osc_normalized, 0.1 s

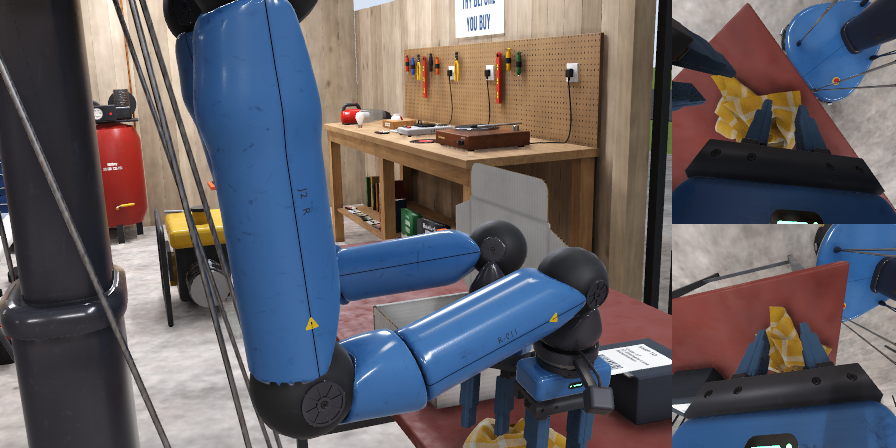R 415 -129 64, 2 14 -99, -100 0 -2, 44. L 369 -38 66, -17 -18 -97, -67 74 -2, 34. Base. Camera -18 -798 527, 25 94 -22, 96 -26 -5

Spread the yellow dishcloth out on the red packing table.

[0.009, 0.004, -0.059, 0.007, 0.011, 0.000, 0.07, -0.001, -0.021, -0.061, -0.005, 0.026, 0.123, 0.28, 0.000, 0.000, 0.000]
